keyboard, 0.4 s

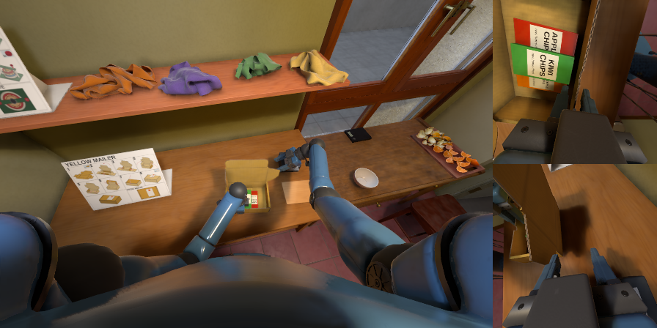R 174 756 504, -73 68 -2, -3 0 100, 60. L -34 848 286, 0 100 0, 3 0 -100, 26. Base. Head 0 56. Camera 913, 0 83 56, 100 0 0

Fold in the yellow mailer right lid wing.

R> a1
